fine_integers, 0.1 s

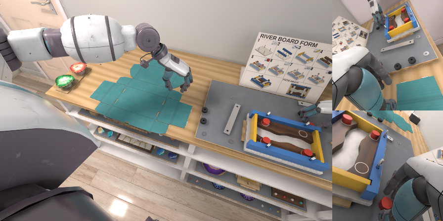R 794 -306 44, 0 0 -100, 0 100 0, 36, tips 21 30 153, 29 86 154, 6 86 154. L 561 280 145, 0 0 -100, -50 86 0, 33, tips 21 -32 153, 30 -85 155, 6 -84 154. Base. Camera 109 40 674, 49 32 -81, 55 -84 0
79372,-30647,4420,-21,31401,53,3568,2105,3013,15342,2942,8607,15448,598,8635,15406,56092,27951,14519,8181,-30303,27,3251,2115,-3156,15286,2979,-8482,15462,576,-8411,15449,0,0,0

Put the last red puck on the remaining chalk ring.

79377,-30649,3620,-22,31378,34,3620,2115,2974,15346,2934,8623,15447,602,8656,15403,56126,27958,14590,8186,-30310,32,3226,2143,-3102,15284,2977,-8489,15460,580,-8365,15447,16,-16,-2
